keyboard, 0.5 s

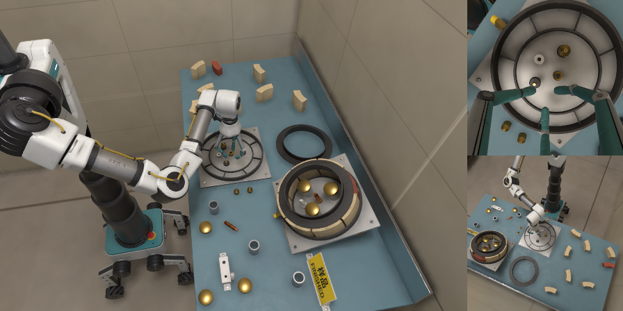R -45 1015 819, 0 100 0, 94 0 34, 38, tips 0 -26 200, 22 12 199, -22 13 199. Base. Camera 1086, -3 78 62, 100 4 0

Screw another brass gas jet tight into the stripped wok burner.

> d40 s82 q37
